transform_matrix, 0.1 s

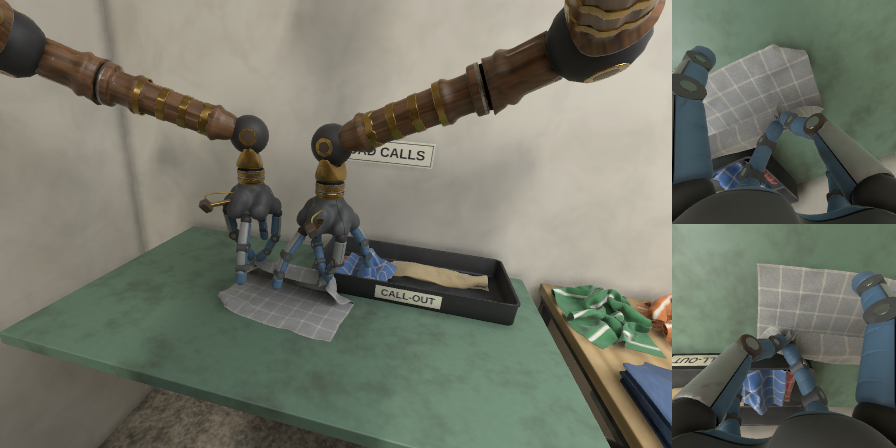R 599 -21 109, 1 0 -100, 71 70 1, 0, tips 0 -8 179, 115 0 177, 0 11 180, -115 0 177. L 619 167 110, 0 0 -100, -25 97 0, 0, tips 0 6 179, 116 0 177, 1 -14 180, -115 0 177. Base. Camera -42 -196 485, 90 22 -36, 26 -96 6
right matrix: -0.700 0.714 0.007 0.599 0.714 0.700 0.001 -0.021 -0.004 0.006 -1.000 0.109; gripper: 0.000; thumb: 0.000 -0.008 0.179; index: 0.115 0.000 0.177; middle: 0.000 0.011 0.180; ring: -0.115 0.000 0.177
left matrix: -0.968 -0.251 0.000 0.619 -0.251 0.968 -0.005 0.167 0.001 -0.004 -1.000 0.110; gripper: 0.000; thumb: 0.000 0.006 0.179; index: 0.116 0.000 0.177; middle: 0.001 -0.014 0.180; ring: -0.115 0.000 0.177
base: 0.000 0.000 0.000

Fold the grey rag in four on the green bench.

right matrix: -0.731 0.683 -0.002 0.579 0.683 0.731 -0.002 -0.019 0.000 -0.003 -1.000 0.097; thumb: 0.000 0.003 0.172; index: 0.116 0.000 0.177; middle: 0.000 -0.006 0.170
left matrix: -0.972 -0.234 -0.001 0.599 -0.234 0.972 -0.005 0.169 0.002 -0.005 -1.000 0.099; thumb: 0.000 -0.005 0.173; middle: 0.000 0.003 0.169
